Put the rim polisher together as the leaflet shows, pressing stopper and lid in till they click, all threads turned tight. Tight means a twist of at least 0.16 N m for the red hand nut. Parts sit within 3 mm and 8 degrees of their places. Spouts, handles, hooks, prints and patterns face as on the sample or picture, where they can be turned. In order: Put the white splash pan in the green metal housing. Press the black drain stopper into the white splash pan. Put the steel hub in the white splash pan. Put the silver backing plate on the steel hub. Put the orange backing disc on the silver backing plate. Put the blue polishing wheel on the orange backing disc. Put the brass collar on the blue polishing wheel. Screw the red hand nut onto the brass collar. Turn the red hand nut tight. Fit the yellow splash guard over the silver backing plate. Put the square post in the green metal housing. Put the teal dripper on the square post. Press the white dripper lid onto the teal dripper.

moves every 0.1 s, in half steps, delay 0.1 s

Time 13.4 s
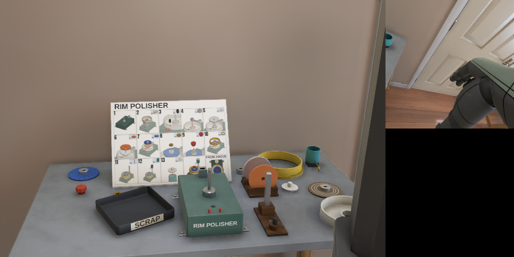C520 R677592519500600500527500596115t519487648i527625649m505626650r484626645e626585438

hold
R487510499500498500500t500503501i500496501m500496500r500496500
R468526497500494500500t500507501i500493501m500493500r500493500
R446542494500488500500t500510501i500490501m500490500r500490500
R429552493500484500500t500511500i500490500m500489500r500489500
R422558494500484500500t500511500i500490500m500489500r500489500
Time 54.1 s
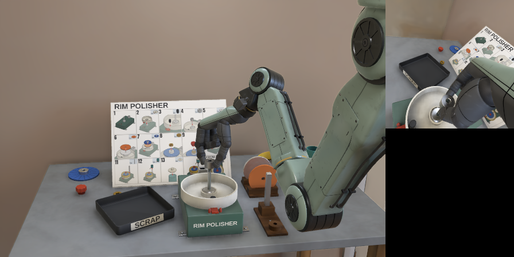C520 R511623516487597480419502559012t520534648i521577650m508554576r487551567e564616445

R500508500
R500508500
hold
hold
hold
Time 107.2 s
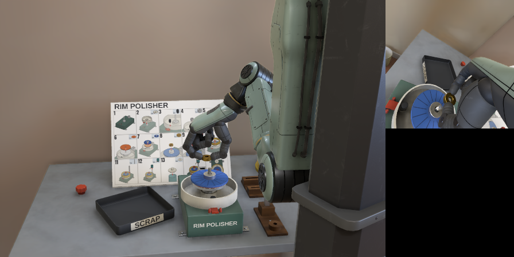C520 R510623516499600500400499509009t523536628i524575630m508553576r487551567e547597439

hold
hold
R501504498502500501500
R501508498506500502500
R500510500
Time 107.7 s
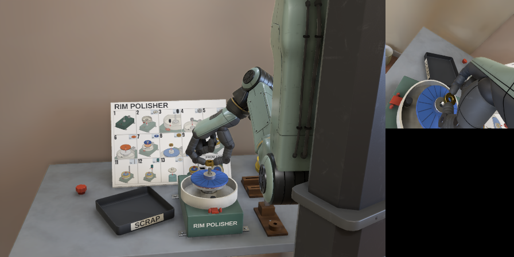C520 R511626516499600500400499510009t523536628i524575630m508553576r487551567e547597437

R500508500
R500508500
R500510500t500509496i502489494m500501499r500501500
R500510500
R500508500
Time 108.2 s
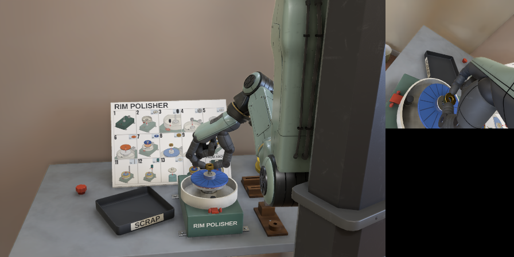C520 R511629516499600502400499510009t523536628i524575630m508554576r487551567e547597435

hold
hold
hold
R500506500
R500514500
R500514500
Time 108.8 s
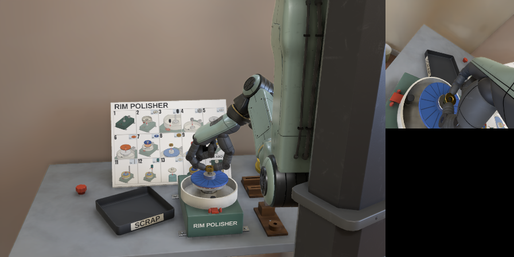C520 R511630516499600502400499510010t522536628i524575630m508554575r487551567e547597435

R500508500
R500504500
hold
hold
Rt500507498i501492496
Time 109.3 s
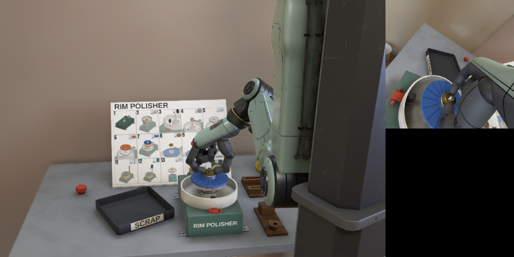C520 R511633516499600502400499510010t522536628i524575630m508554575r487551567e548597434

R500498500t500502499i500497499
R500496500t500499500i500501500
R500494500
R500484500t500499500i500501500
R495470502500502500500t500499500
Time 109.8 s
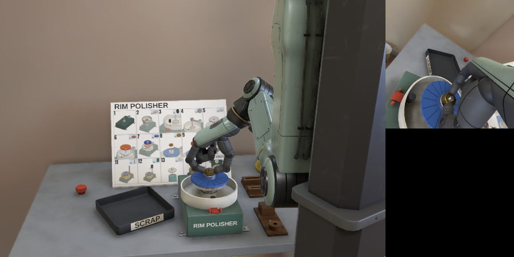C520 R511632516499600502400499510012t522535629i523577631m508554575r487551567e548597434

R470450509500508500500t500496500i500503500
R443442517500512500500t500492501i499507500m500499504r500499503
R419468526500514500500t500491501i499510500m500498508r500497507
R406502531498514499500m500498509r500497508
R401524531499514502500t499497499m500499509r500498508
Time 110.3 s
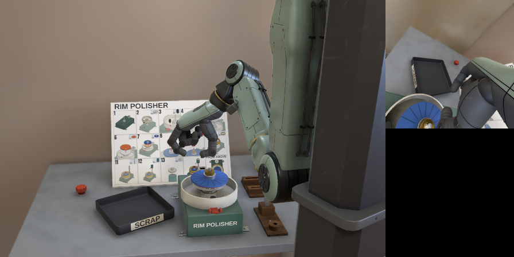C520 R497622520500600502402500519024t522526630i523585631m508553581r487549572e548597441

R401534531501514503500t500499499i500502500m500500506r500500505
R402538530501514503500r500500504
R405538529501514503500m500501502
R404540530501514503500
R404540530501514503500
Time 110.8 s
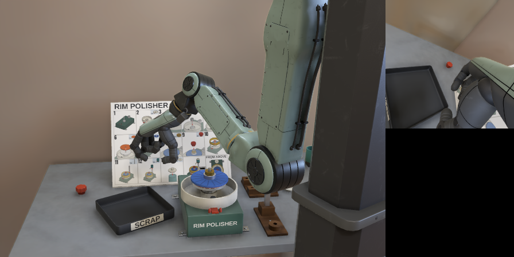C520 R470631528500600501405500532027t522524629i522588631m508552589r487548579e543597451

R404540530502516501500
R406540531502516501500
R404540530501514503500
R404540530501514503500
R406540531501514503500
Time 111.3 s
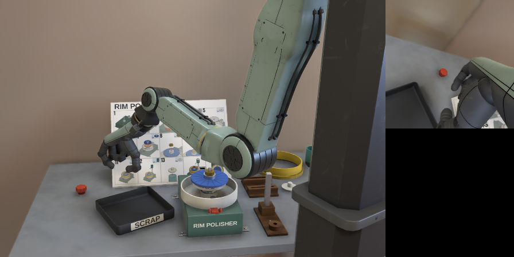C520 R443641537500600500411500545027t522524629i522588631m508553589r487548580e531594463

R406540531502514501500
R411538529502514501500
R416534527501512503500
R430530522501510503500
R444524519502510501500
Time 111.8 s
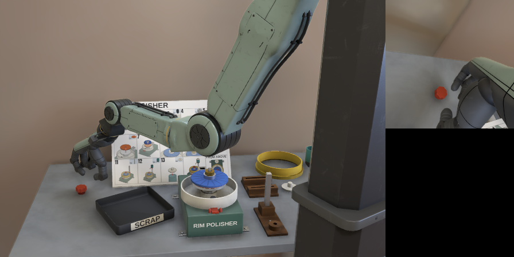C520 R417651544500600499417500555027t522524629i522588631m508553589r487548580e512586475

R468516512
R489506504
hold
hold
hold
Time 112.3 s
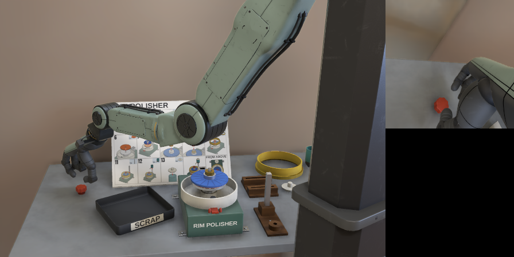C520 R411654546500600500419500558027t522524629i522588631m508553589r487548580e504581479

hold
R502520501
R502538501
R500540500
R499532502
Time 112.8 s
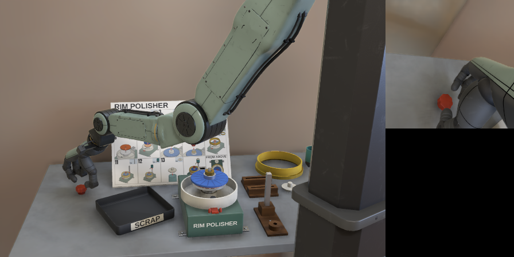C520 R412659546500600500419500558027t522524629i522588631m508553589r487548580e504581480

R500524500
R500514500
hold
hold
R501500498
hold
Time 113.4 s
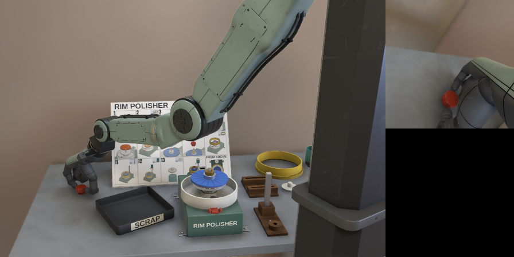C520 R411664547500600500419500558027t522524629i522588631m508553589r487548580e502579481

hold
hold
Rt500504500i500496500
Rt500505500i500495500
Ri500495500
Rt500503500i501495500
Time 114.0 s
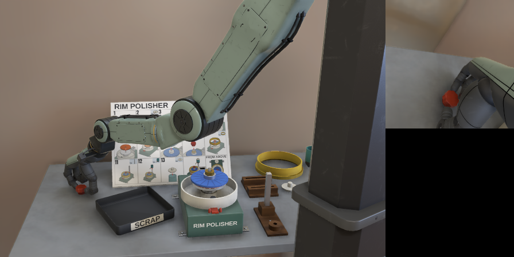C520 R411664546500600500419500558022t522528629i522584631m508553589r487548580e502580481

Rt500502500i501495500
Rt500502500i501495500
Rt500503500i500495500
Rt500502500i500499500
Rt500503499i500496498m500500499r500500499
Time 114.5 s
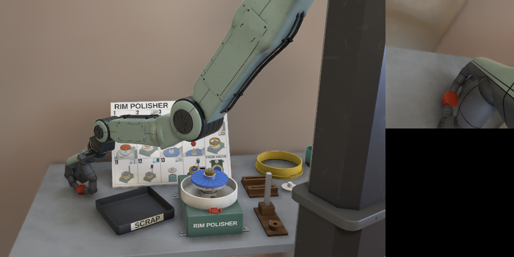C520 R411664546500600500419500558016t522531629i523578631m508553589r487548580e502580481

Rt501508497i502491496m500500496r500500496
Rt501512495i502487493
Ri502488494m500500496r500500496
Rt501513495i503486494m500500496r500500497
Rt501512496m500500496r500500497
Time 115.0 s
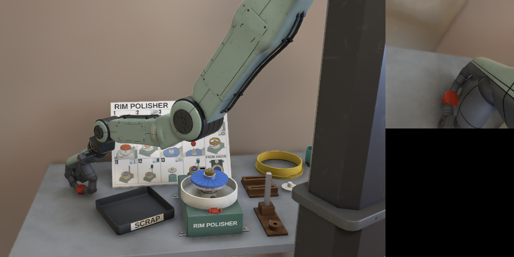C520 R411664546500600500419500558013t523533628i523577630m508553585r487548575e502580481

Rm500500496r500500497
Rm500500496r500501497
hold
R500496500m500500497r500501497
R500488500i501486494m500501497r500501497
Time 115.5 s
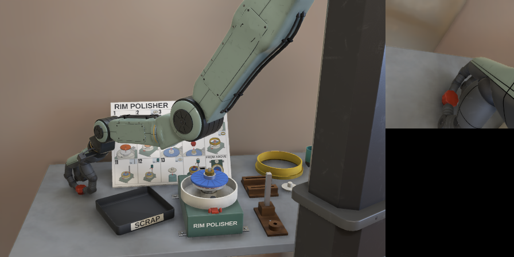C520 R411664546500600500419500558013t523534629i525577631m508553579r487549571e502580481

R500466500
R500436500
R499426502r500502499
R502438501
R502462501
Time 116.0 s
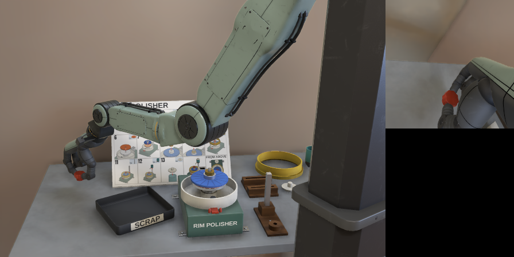C520 R411650546500600501419499558013t523534629i523577631m508554576r487551568e505582479

R499484502
hold
hold
hold
B497500500
